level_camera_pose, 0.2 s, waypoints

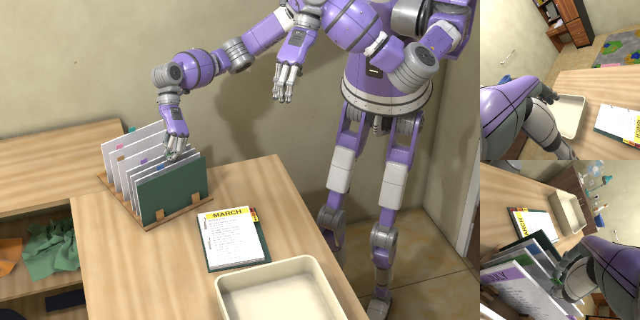R -241 1208 1557, -36 90 -25, 57 0 -82, 10, tips 15 34 125, 23 60 125, 6 59 125, -10 40 66. L 85 903 1425, 0 100 0, 49 0 87, 96, tips 15 12 123, 21 -106 124, 4 -106 125, -13 -107 122. Base. Camera 1378, -2 62 78, 100 4 0
R440802639464590475557500418010t500500500i500500500m500500500r500500500 L521726606500600500549500587096t500500500i500500500m500500500r500500500 B500500500

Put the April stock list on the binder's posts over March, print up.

R440802639464590474558500419001t500506500i500495500m500495500
